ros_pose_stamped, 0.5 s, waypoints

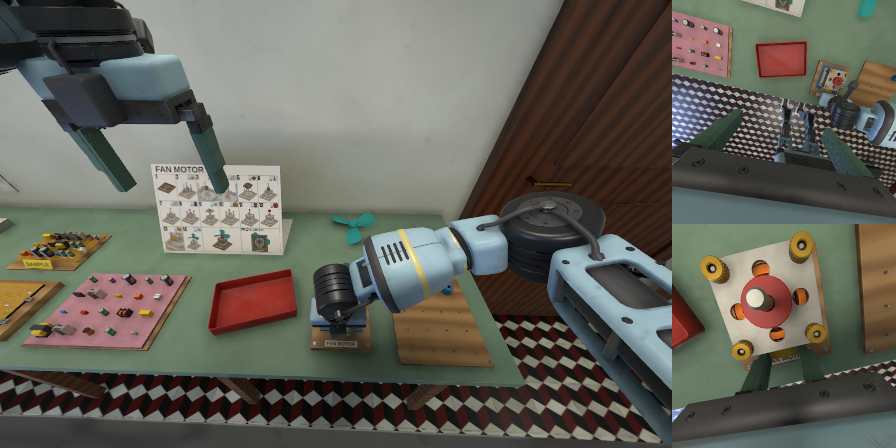R 382 -2 61, 14 -7 -99, 0 -100 7, 35. L 377 212 463, 0 0 -100, 0 -100 0, 110. Base. Head 2 42. Camera 146 3 607, 74 3 -67, 3 -100 0
right_pose: {position: {x: 0.3821, y: -0.0019, z: 0.0614}, orientation: {x: 0.997, y: 0.002, z: 0.070, w: 0.033}}
right_gripper: {position: 0.0349}
left_pose: {position: {x: 0.3769, y: 0.2118, z: 0.4634}, orientation: {x: 1.000, y: 0.001, z: 0.000, w: 0.001}}
left_gripper: {position: 0.1100}
base: {forward: 0.0000, left: 0.0000, turn_left: 0.000}
head: {pan: 0.034, tilt: 0.734}

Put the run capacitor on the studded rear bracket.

right_pose: {position: {x: 0.3811, y: -0.0007, z: 0.0582}, orientation: {x: 0.997, y: 0.000, z: 0.071, w: 0.035}}
right_gripper: {position: 0.0298}
left_pose: {position: {x: 0.3771, y: 0.2113, z: 0.4634}, orientation: {x: 1.000, y: 0.001, z: 0.000, w: 0.000}}
base: {forward: 0.0000, left: -0.0003, turn_left: 0.000}
